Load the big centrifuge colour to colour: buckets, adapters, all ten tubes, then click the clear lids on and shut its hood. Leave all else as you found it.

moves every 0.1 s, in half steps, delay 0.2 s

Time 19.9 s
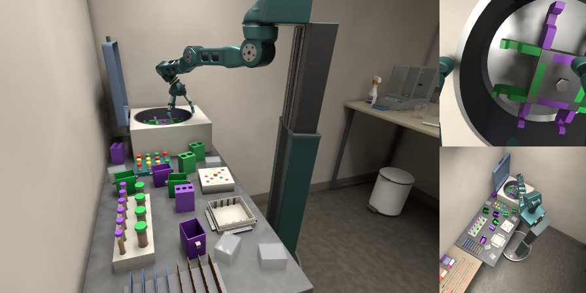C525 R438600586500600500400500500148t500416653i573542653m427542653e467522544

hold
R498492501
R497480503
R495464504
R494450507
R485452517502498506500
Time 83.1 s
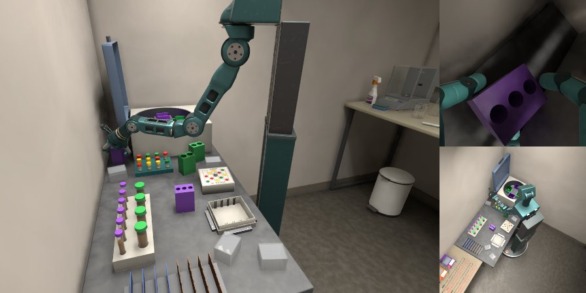C525 R370634523466571561582491557073t500455652i539523652m461522652e470588494

R501508502
hold
R500500500
Rt500502500i498499500m502499500
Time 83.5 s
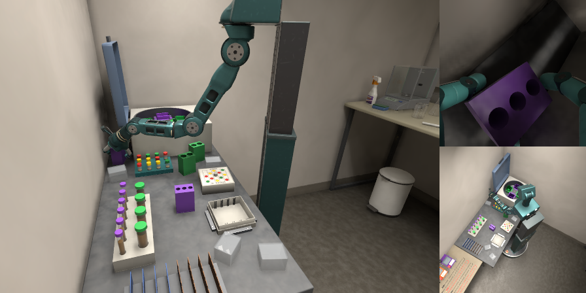C525 R370636524466571561582491557073t500455652i539523652m461522652e470588495

Rt500504500i496498500m504498500
Rt500504500m504498500
Rt500504500i496498500m504498500
Rt500504500i496498500m504498500
Rt500499500i499500500m504497500
Rt500500501m501499500
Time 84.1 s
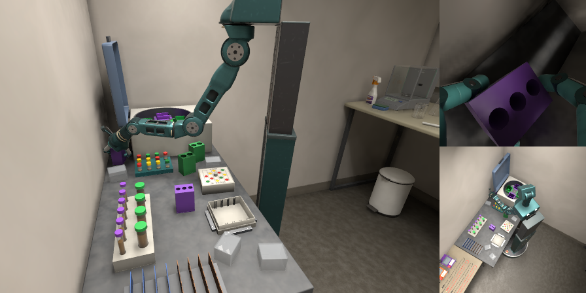C525 R370636524465571561582491557064t500460652i536521652m465520652e470588495

Rt500506499i493496498m507496498
Rt500512497i486492496m512493496
Rt500515496i483490495m516490495
Rm516491495
Rt500512497i487492496
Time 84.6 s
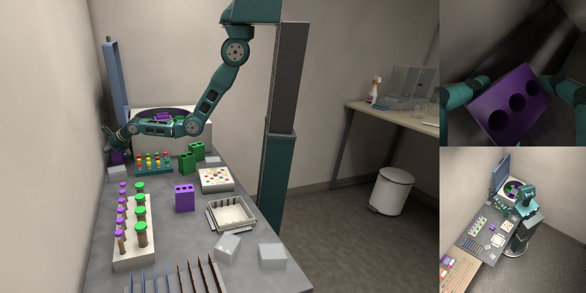C525 R370636524466571561582491557059t500462652i533519652m468519652e470588495

hold
Ri488493496
hold
R500500500
R499490496
R501480491
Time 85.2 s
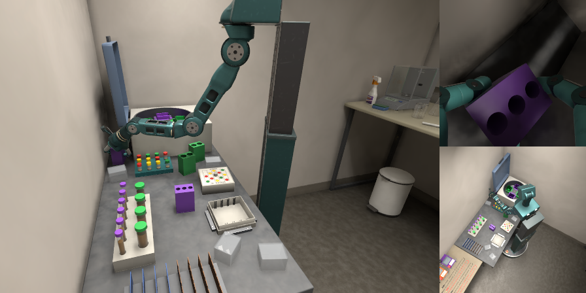C525 R370636524466572561582491557057t500462652i531518651m468518652e470588495

R503474480i490494497m515490495
R508476467t500513497i494496499m515490495
R513478456i495496499m515489495
R516484453502502499500i494496499m514489495
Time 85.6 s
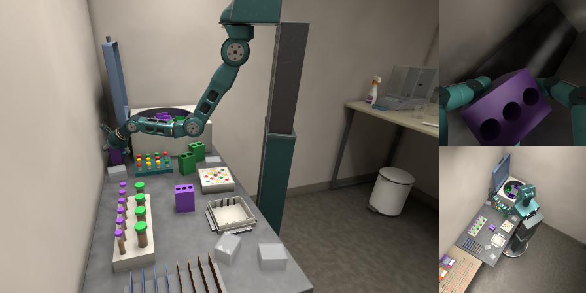C525 R370632521466572561582491557053t500462652i527516650m469518652e471588494

R521484451i494496498m514488494
R523478450503500501500i494496498m514488494
R524474456513498506500i494496498m514488495
R519470462523496510500i494496498m514487494
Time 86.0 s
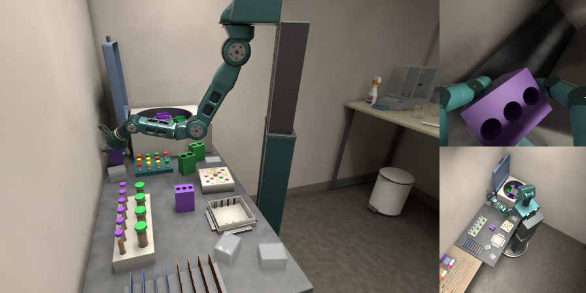C525 R375628510466571562582491556053t500463652i527516651m469518652e475590489

R520456464527492509500i494496498m513487494
R521442460526488505500i494496498m513487494
R524446446514486499500i494496498m513486494
R528458429503484490500i495496498m513486494
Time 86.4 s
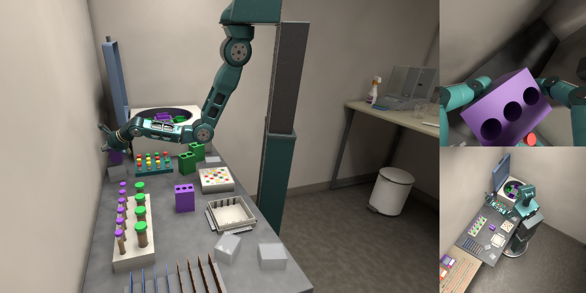C525 R378620503459559570580487558053t500463652i527516651m469518652e480592486

R534474407492482484500t500513496i495496498m513486494
R541488391486482480500i495496498m513486494
R550506388482480481500i495496498m513485494
R557520394481480484500i496496498m513485494
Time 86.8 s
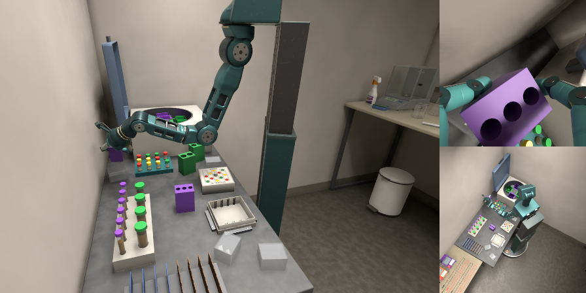C525 R385613487455561565572481567053t500463652i527516651m469518652e483593483

R562538413484480491500i496496499m513485494
R562548435487482499500i496497499m513485494
R555558459489484504500i496497499m513485494
R541556478491488506500i496497499m513484494
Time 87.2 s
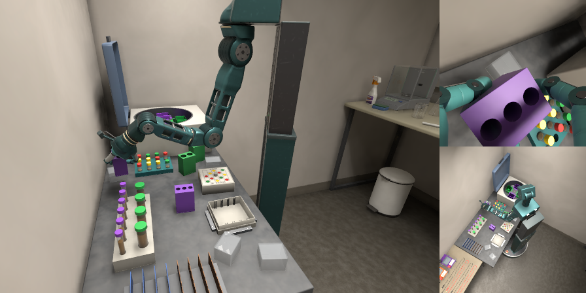C525 R397618466453572551560483579053t500463652i527516651m469518652e488594480

R522548491i497497499m513484494
R507534497496498501500i497497499m513484494
R502518499i497497499m513484493
Ri497497499m513484493
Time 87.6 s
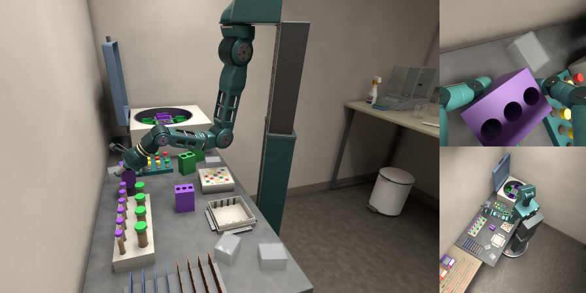C525 R404629462447573544554489583053t500463652i528516651m469518652e499597485

Rt499512496i498497499m513484493
R500498500i498497499m512484494
Rt499512496i498497499m512484494
R496502501497500497500t499513496i498497499m513484494
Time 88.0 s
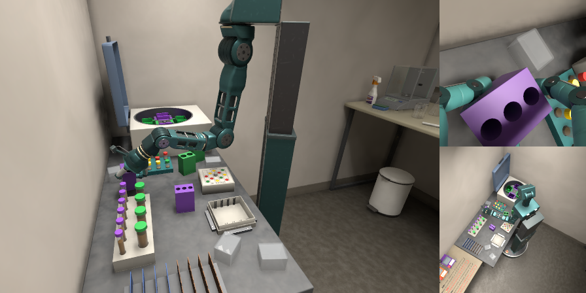C525 R404630462447573543554490583053t500463651i528516651m469518652e500597485

R495504504493500492500t499513497i498497500m513484494
R492508507489500489500i498497500m513484494
R491508510488500485500t499512497i498497499m512484494
R493508509489500487500t499513496i498497499m513484494
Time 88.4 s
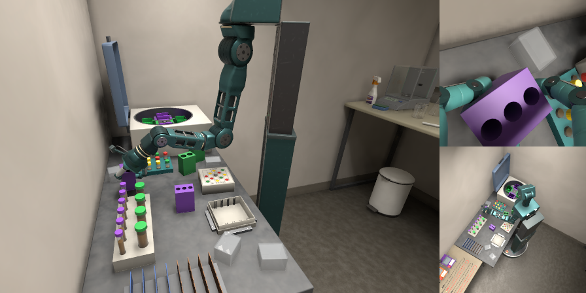C525 R403632462451577540554491584054t500463652i528516651m469518652e498597485

R494506507490500491500t499513496i498497499m513484494
R497510503t499513496i498497499m513484494
R498514501t499512497i498497499m512484494
R502514499t499512497i498497499m512484494
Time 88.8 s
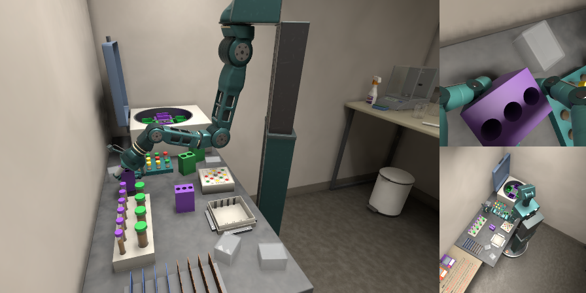C525 R402633464456583535553493584053t500463652i528516651m469518652e496597485

R502512499t499512497i498497499m513484494
Rt499513496i498497499m513484494
Rt499513496i498497499m513484494
Rt499513496i498497499m513484494
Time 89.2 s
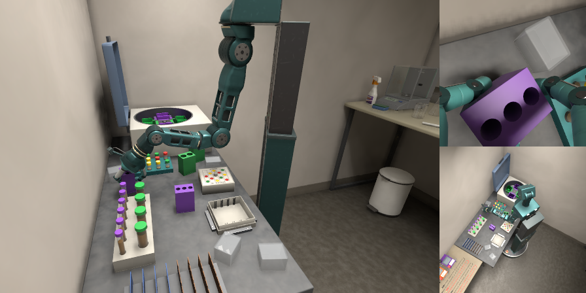C525 R402636464456583535553493584053t500463652i528516651m469518652e496597485

Ri498497499m512484494
Rt499509498i499498500m510490497
Rt500503499i500499500m503496499
R501500502t500499500i501500500m499500500
Rt500499500i501501500
R502500499499500498500t500499500i502501500m499501500
Rt500498500i502501500m498501500
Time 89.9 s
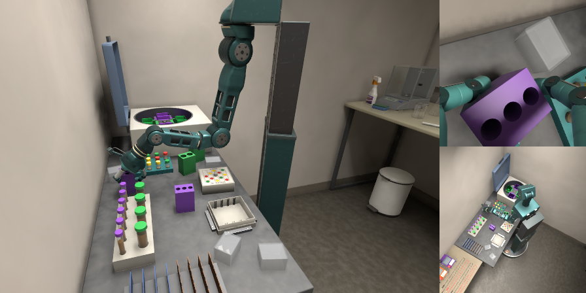C525 R402636464456583535553493584056t500461652i528516651m467519652e496597485

R500500500t500495500i507504500m495503500
Rt500492500i509505500m494504500
Rt500495500i508505500
Rt500498501i505503501
